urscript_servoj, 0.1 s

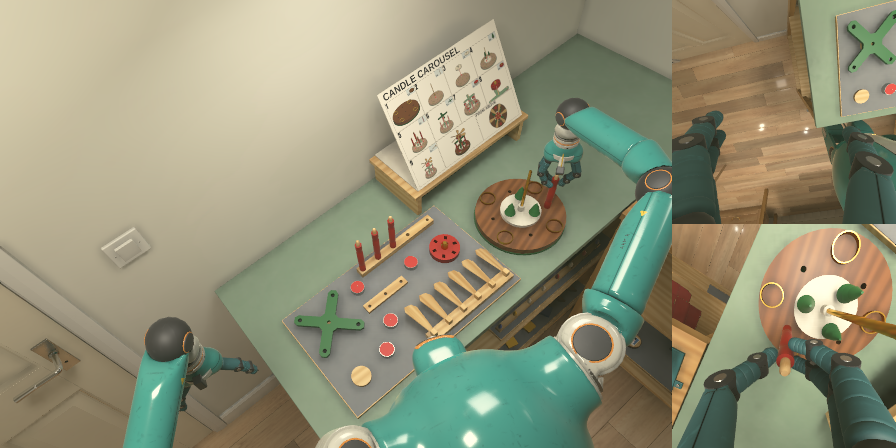R joints 109 84 -116 69 117 -78 -51, 481 -533 143, -5 -2 -100, 64 77 -4, 11, tips 0 -15 146, 12 13 147, -12 13 147. L joints 115 117 -76 121 -61 108 -58, 270 418 314, 1 1 -100, 0 -100 -1, 126, tips 0 75 145, 12 -74 147, -12 -74 147. Torso joints 477. Base. Camera -161 193 1286, 56 -11 -82, -38 -92 -14
servoj([1.9010, 1.4591, -2.0240, 1.2002, 2.0351, -1.3625, -0.8955]) # right
rq_move(233) # right
set_thumb([0.000, -0.015, 0.146]) # right
set_index([0.012, 0.013, 0.147]) # right
set_middle([-0.012, 0.013, 0.147]) # right
servoj([2.0100, 2.0466, -1.3298, 2.1060, -1.0648, 1.8880, -1.0075]) # left
rq_move(0) # left
set_thumb([0.000, 0.075, 0.145]) # left
set_index([0.012, -0.074, 0.147]) # left
set_middle([-0.012, -0.074, 0.147]) # left
set_torso([0.477])
set_base([0.000, 0.000, 0.0000])

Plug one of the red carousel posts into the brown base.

servoj([1.9011, 1.4596, -2.0242, 1.2010, 2.0348, -1.3620, -0.8951]) # right
rq_move(220) # right
set_thumb([0.000, -0.018, 0.147]) # right
set_index([0.012, 0.017, 0.147]) # right
set_middle([-0.012, 0.018, 0.147]) # right
set_base([0.000, 0.000, -0.0002])
